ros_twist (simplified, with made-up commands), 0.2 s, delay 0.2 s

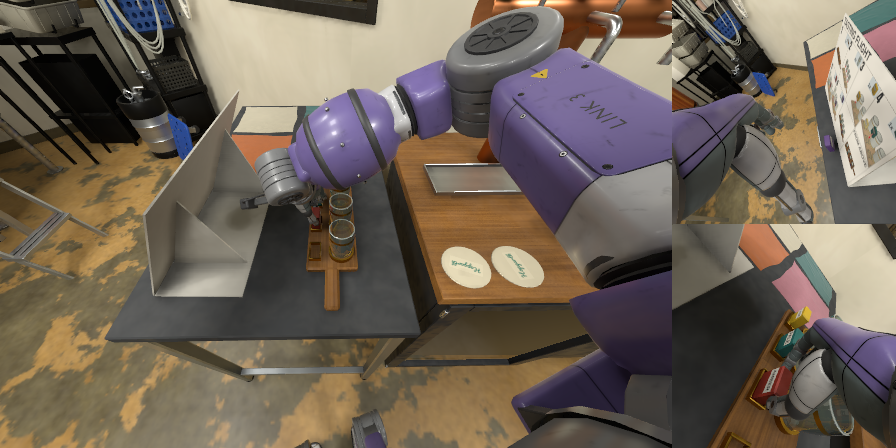R 528 -109 914, -8 -24 -97, 95 -31 0, 21, tips 16 21 124, 16 70 125, 7 45 63, -10 43 56. L 450 300 1184, 0 0 -100, -100 0 0, 96, tips 15 12 123, 21 -106 124, 4 -106 125, -13 -107 122. Base. Head -20 50. Camera 153 -26 1325, 61 -22 -76, -34 -94 0

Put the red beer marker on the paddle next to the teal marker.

right_twist: {linear: {x: 0.000, y: 0.000, z: 0.000}, angular: {x: 0.00, y: 0.00, z: 0.00}}
right_gripper: {position: 0.027}
right_thumb: {thumb_x: -0.001, thumb_y: -0.010, thumb_z: 0.000}
right_index: {index_x: 0.002, index_y: 0.010, index_z: 0.000}
right_middle: {middle_x: 0.000, middle_y: 0.000, middle_z: 0.000}
right_ring: {ring_x: 0.000, ring_y: 0.000, ring_z: 0.000}
left_twist: {linear: {x: 0.000, y: 0.000, z: 0.000}, angular: {x: 0.00, y: 0.00, z: 0.00}}
left_gripper: {position: 0.096}
left_thumb: {thumb_x: 0.000, thumb_y: 0.000, thumb_z: 0.000}
left_index: {index_x: 0.000, index_y: 0.000, index_z: 0.000}
left_middle: {middle_x: 0.000, middle_y: 0.000, middle_z: 0.000}
left_ring: {ring_x: 0.000, ring_y: 0.000, ring_z: 0.000}
cmd_vel: {linear: {x: 0.000, y: 0.000}, angular: {z: 0.00}}
head: {pan: 0.00, tilt: 0.00}
